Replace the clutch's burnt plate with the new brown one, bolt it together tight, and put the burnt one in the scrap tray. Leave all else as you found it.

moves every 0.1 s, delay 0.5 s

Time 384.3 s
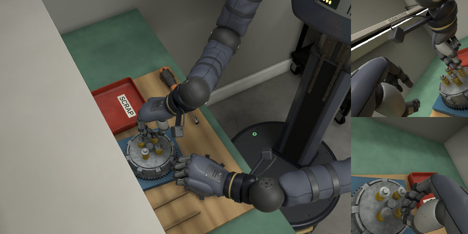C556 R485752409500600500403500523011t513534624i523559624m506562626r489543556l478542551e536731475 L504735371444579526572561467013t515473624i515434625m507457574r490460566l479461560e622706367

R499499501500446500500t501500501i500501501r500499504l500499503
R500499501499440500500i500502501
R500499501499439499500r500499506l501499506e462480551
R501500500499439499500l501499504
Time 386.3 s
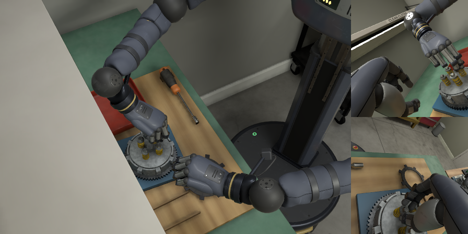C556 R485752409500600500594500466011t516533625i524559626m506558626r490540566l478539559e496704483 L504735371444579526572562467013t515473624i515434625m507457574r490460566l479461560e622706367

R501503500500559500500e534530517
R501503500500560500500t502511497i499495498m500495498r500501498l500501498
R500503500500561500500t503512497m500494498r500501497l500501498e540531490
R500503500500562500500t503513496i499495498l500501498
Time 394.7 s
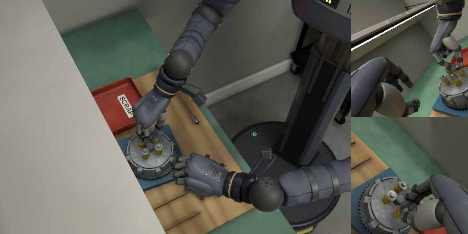C556 R485752410500600500416500445005t514536624i523556625m506556626r490541560l478540554e524729499 L504735371444579526571561467013t515473624i515434625m507457574r490460566l479461560e622706367

R500499500500476500500t501496500i500505500m500504500e487499525
R499499500500456500500t501495500i500505500m500506500r500500501l500499501
R499500501499444500500t500497500m501505499r500499503l501499503
R500499501499440500500i500502500m501502499r500498503l501498503
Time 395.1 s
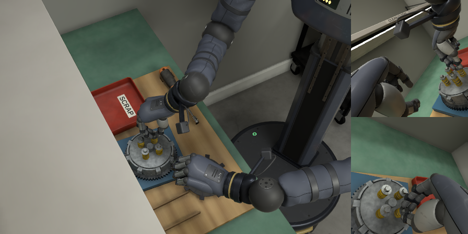C556 R485752410500600500401500515006t514535624i523556625m506557626r490541559l478541553e531731481 L504735371444579526572561467013t515473624i515434625m507457574r490460566l479461560e622706367

R500498500499439500500r500499503l501499503
R500499499499439499500r500500502l500500502
R499499499499440499500i501500500r500500502
R499499500499443499500r500500502l500500501
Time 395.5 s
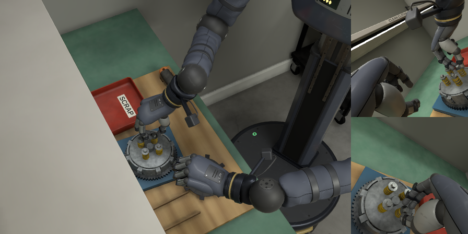C556 R485752409500600501404500473015t515531624i523561625m506562626r490541560l478540555e527730488 L504735371444579526572562467013t515473624i515434625m507457574r490460566l479461560e622706367

R499498500498446499500l500500501
R499498500498447499500r500501501
R499499500499446499500
R499499499500443500500
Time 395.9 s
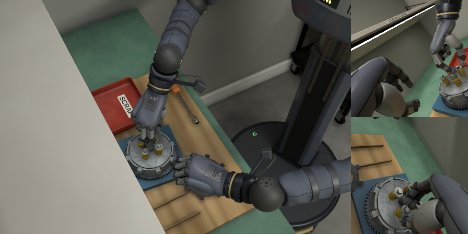C556 R486752409500600502461501408017t515531624i523562625m507563625r490540564l479539558e513721507 L504735371444579526572561467013t515473624i515434625m507457574r490460566l479461560e622706367

R500499499500441500500t500502500i500499500m500498500
R500500499499449499500t500505500i500496500m500496500
R500501499500463499500
R501502500500488500500t500505500i500496500m500496500
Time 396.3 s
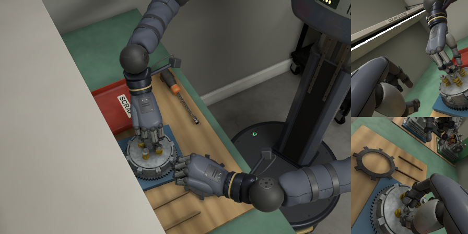C556 R485752410500600501538501408017t515531624i524562625m507563625r490540566l478539559e501710506 L504735371444579526572561467013t515473624i515434625m507457574r490460566l479461560e622706367

R501501501500513501500t500501499i499500500m499500500
R500502502500536501500t500508497i499498499m500498499r500500499
R500502501501552500500t501510497i499497499m500496498r500500497l501501498
R500501501500558499500t502508498m500497499
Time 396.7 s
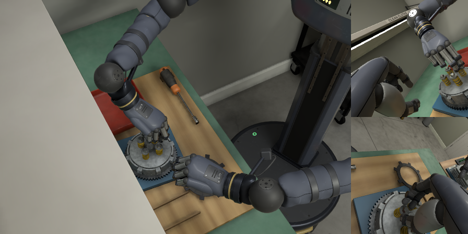C556 R485752409500600500592499460012t515533624i524560625m507560625r490540566l478539559e496704487 L504736371444579526572561467013t515473624i515434625m507457574r490460566l479461560e622706367

R501501500499556500500m500496499r500500497l501500497
R501501500500554500500l500500498e516515533
R501501500500554500500r500501498l500500498
R501502500500555500500e525523510
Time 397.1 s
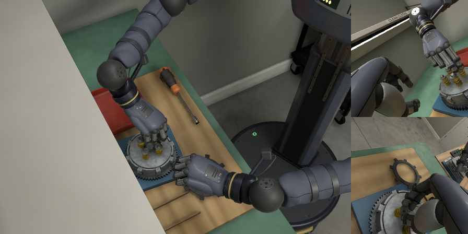C556 R485752409499600500578501437008t513535624i523558625m506558625r490540565l478539559e496705490 L504735371444579526572561467013t515473624i515434625m507457574r490460566l479461560e622706367

R501502500499556501500
R501501500499558501500
R501501499500560500500
R501502499500562500500
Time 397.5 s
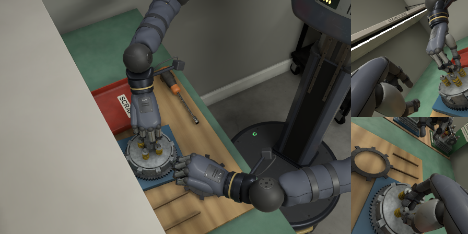C556 R485752409500600501509501400007t513536624i523557625m507558625r491540562l479540556e501710507 L504735371444579526572561467013t515473624i515434625m507457574r490460566l479461560e622706367

R500502499500562500500
R501501499500559501500
R501501499501548501500
R500501499500534500500
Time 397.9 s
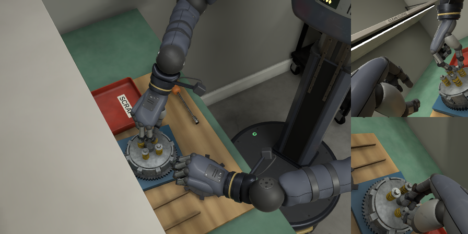C556 R485752410500600500434500425007t513536624i523557625m507558625r491541561l479540555e513721507 L504735371444579526572561467013t515473624i515434625m507457574r490460566l479461560e622706367

R500501500500518500500
hold
hold
Rt502505499i500499500m500497499
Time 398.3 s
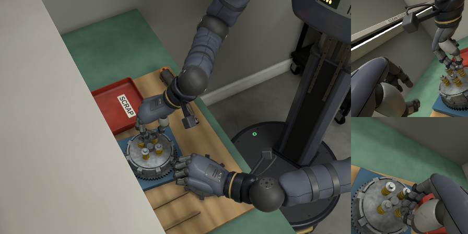C556 R485752410500600500400500501007t513536624i523557625m507559625r491541561l479540555e528730487 L504735371444579526571561467013t515473624i515434625m507457574r490460566l479461560e622706367

R500500500500499500500t500501500m500499500
R500499500500489500500t500499500i500501500m500501500e493500512
R500498500499476500500t500497500i500502500m500502500
R499498500499459500500t500497500i500503500m500503500
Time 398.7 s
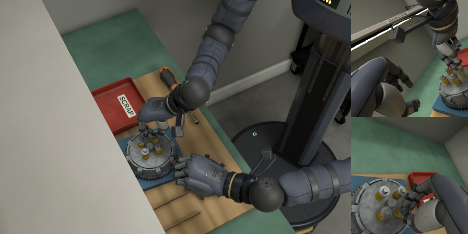C556 R485752410500600500403500523007t513536624i523557625m507559625r491541561l479540555e532730477 L504735371444579526572561467013t515473624i515434625m507457574r490460566l479461560e622706367

R499499500499447500500e473493551
R500499501500441500500t501498500i500502500m500502500r500500502l500500502
R500499501500439500500i500502500
R499499500499439500500
R499500500499440499500i500502501r499500502l500500502
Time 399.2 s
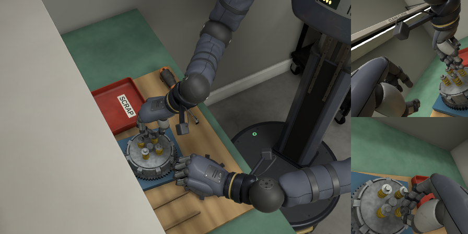C556 R485752409500600500400500506009t513535624i523558625m507560626r491541561l479540555e529730483 L504735371444579526572562467013t515473624i515434625m507457574r490460566l479461560e622706367

R499499500499443499500t501499501
R499498500499445499500r500500502
R499498500499447499500l500500501
R499499499499447499500r500499501
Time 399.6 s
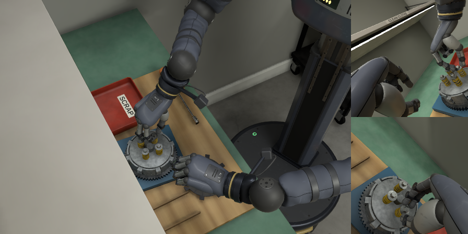C556 R486752410500600502428501431015t514532624i523561625m507563626r491541562l479540557e516724503 L504735371444579526572561467013t515473624i515434625m507457574r490460566l479461560e622706367

R499499499499446499500r500499501
R500499499499443499500l501499501
R500500499500446500500t500507500i500494500m500495500
R500501499500457500500
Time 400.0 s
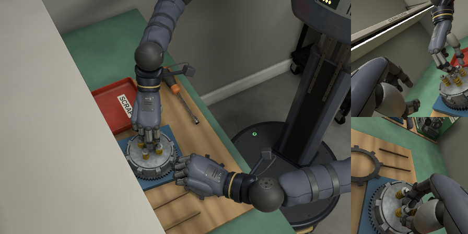C556 R486752410499600502504502400017t514531625i523563626m507563626r490541564l478540558e502711509 L504735371444579526572561467013t515473624i515434625m507457574r490460566l479461560e622706367

R500502500500477500500i500494499m500494499
R501502501500503500500t500506498l500500499
R500502501500527500500t500512496i499495498m499495498r500501498l500500498
R500502501501547500500t501513495i499495498r500500497l501500497
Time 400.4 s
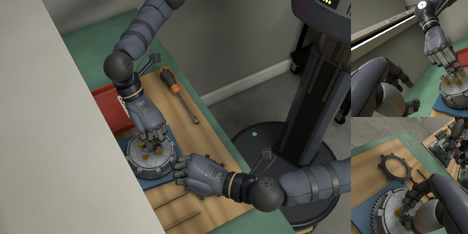C556 R485752410500600500574500433017t515531625i523563626m507563626r490540566l478539559e496705495 L504735371444579526572561467013t515473624i515434625m507457574r490460566l479461560e622706367

R500502501501557500500r500500497
R501502500500560500500t502513496i499495499m500494497r500500497l501501497e514515548
R501502500499559500500t503514495i499494498m500493496r500500497e528528535
R501502500499558500500t503515495r500500497l500500498e534533522
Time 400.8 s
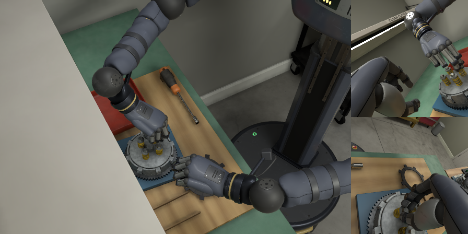C556 R485752409500600500593500462008t515534625i524557625m507558626r490540566l479539560e495702485 L504735370444579526572562467013t515473624i515434625m507457574r490460566l479461560e622706367

R501502500500558500500t503514495m499493497r500500497l500500498
R501502500500559501500i499495498l500500498e535530496
R501502500500561501500m499492496r500501497l500501498
R500502500500562500500
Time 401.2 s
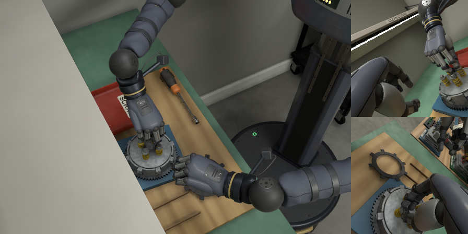C556 R485752409500600501543501410005t514537624i523555625m506558625r490540562l480539556e498708503 L504735371444579526572561467013t515473624i515434625m507457574r490460566l479461560e622706367

R500502500500563500500
R500502500500563500500t504514496m500492497r499501499l500501499
R500501500500559501500t503510497i499496499m500494498e525506449
R500501500500548501500t501503499i500499499m500498499r501500500
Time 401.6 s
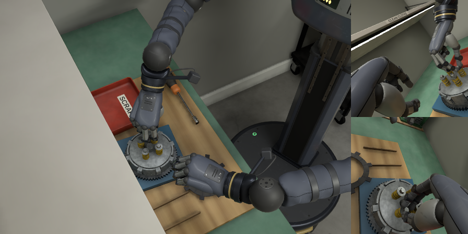C556 R485752409500600501462501407005t513537624i524555625m506558625r491540559l479540554e512721508 L504735371444579526572561467013t515473624i515434625m507457574r490460566l479461560e622706367

R500501500500531501500t500499500i500501500m500501500r501499500l500499501
R500500500500505500500t500497500i500502500m500502500
R499498500500481500500t500496500i500504500m500504500
R499498501499460500500t500496500i500504500m500504500e480499541
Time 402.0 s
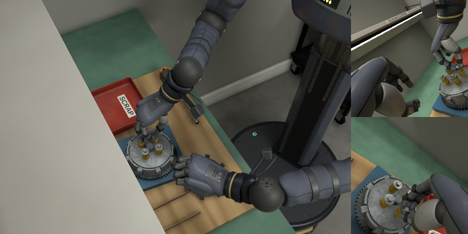C556 R485752409501600500404501472004t513537624i524555625m506558625r490541557l479541552e529731490 L504735371444579526572561467013t515473624i515434625m507457574r490460566l479461560e622706367

R499499501499446500500t500497500i500504500r500500502l501500501
R499499501499440500500t501498501m500501500r499500504l500500502
R499499501499439500500t502498501i500502501r499499504l500499505
R500499500498439500500t502499500
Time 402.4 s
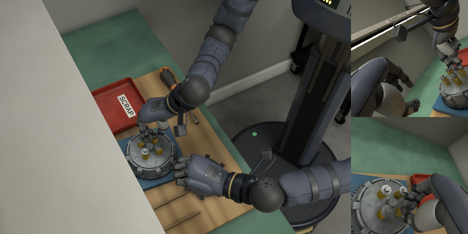C556 R486752409500600501401500514007t513536624i524557625m506560626r491541557l478540552e533731479 L504735371444579526572562467013t515473624i515434625m507457574r490460566l479461560e622706367

R499499499499440499500m501501500r500500502l501499502
R499498499499442499500r500500502l501500502
R499498500498444499500r500500502
R499498500498445499500r500500502
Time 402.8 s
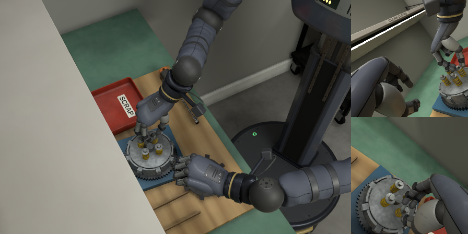C556 R485752410500600502416501446014t513532624i524561625m505561625r491540559l479540553e522728497 L504735371444579526572561467013t515473624i515434625m507457574r490460566l479461560e622706367

R498498500499445499500r500500502l500500501
R499499499499443499500r500500502l500500501
R500499499499441499500t500501500i500497499m500499500
R501500499499449500500t500504500i500494499m500496500
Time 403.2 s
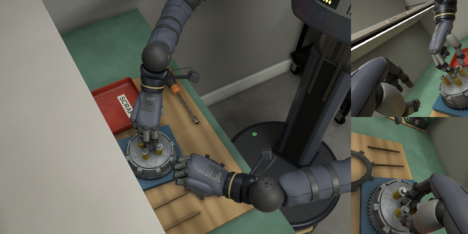C556 R486752409500600502487502401016t515531624i524562626m506563625r490540562l479539557e506716509 L504735371444579526572561467013t515473624i515434625m507457574r490460566l479461560e622706367

R500501499500462500500i500495500m500496500
R500502500500485500500t500504500i500496500m500496500
R500501501500510500500t500501500i499501500m500501500
R500502502501534501500t500506498i499499499m500499499r500501499l500500499
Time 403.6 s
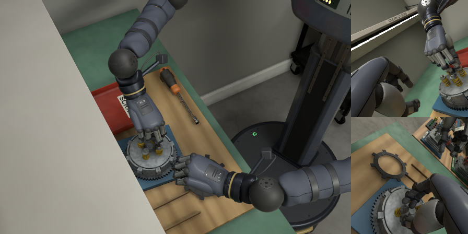C556 R485752410500600501563501423016t515531624i524562626m506562625r490540565l479539559e498707498 L504735371444579526572561467013t515473624i515434625m507457574r490460566l479461560e622706367

R500502501501551501500t502512496i499496498m499496498r500500497l501500497
R500501501500559500500t503513496i499495498
R502501500499559500500i499494498m500494498r500500497l501501497e520521544
R502501499499558500500r500500497l501500497e533532528
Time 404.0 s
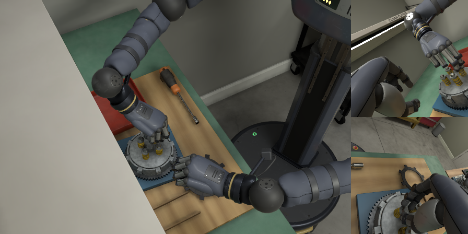C556 R485752409500600500594499466009t515534624i524557625m506558625r490540566l479539560e496703483 L504735370444579526572561467013t515473624i515434625m507457574r490460566l479461560e622706367

R501501499499558500500t503512496r500500497e536533516
R501501500500558500500r500500497l500500498
R501501499500559500500e538530490
R501501499500561500500r500501498l500501498
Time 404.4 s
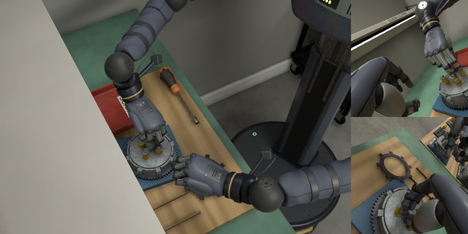C556 R485752410500600501555501417006t514537623i523556624m506559625r490540563l479539557e498708500 L504735371444579526572561467013t515473624i515434625m507457574r490460566l479461560e622706367

R500501499500562500500
R500501499500563501500
R500501499500563501500m499493497r499501499l500501499e527510450
R500501499500556501500e509499456
